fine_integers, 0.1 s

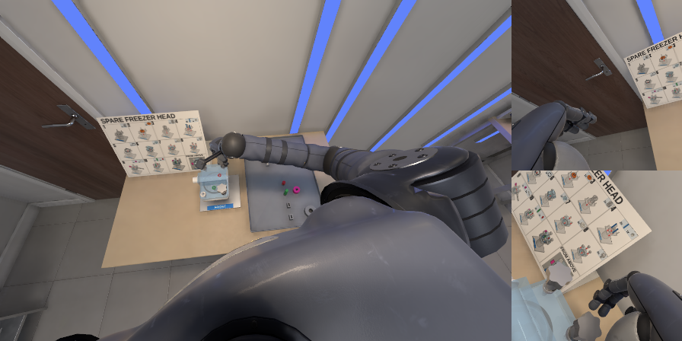R 484 -83 207, 0 1 -100, 99 13 0, 42, tips 15 18 125, 24 76 126, 6 75 125, -10 40 66, -21 39 59. L 415 449 536, 0 0 -100, -100 0 0, 96, tips 15 12 123, 21 -106 124, 4 -106 125, -13 -107 122, -28 -104 102. Base. Head -29 62. Camera 106 -31 791, 41 -22 -89, -48 -88 0
48439,-8261,20725,-20628,-23596,-90,4246,1486,1810,12453,2374,7567,12558,621,7545,12547,-998,4018,6608,-2144,3924,5940,41454,44865,53582,22210,-22212,1,9600,1502,1197,12309,2111,-10565,12424,396,-10618,12530,-1256,-10691,12154,-2816,-10437,10222,0,0,0,-5030,10886

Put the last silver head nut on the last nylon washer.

49236,-9954,22246,-20107,-24043,-99,4574,1489,1618,12452,2373,7678,12558,619,7707,12544,-1002,3973,6588,-2165,3922,5920,41448,44843,53593,22213,-22218,-2,9600,1502,1197,12309,2111,-10565,12424,396,-10618,12530,-1256,-10691,12154,-2816,-10437,10222,0,-15,-1,-5020,10883
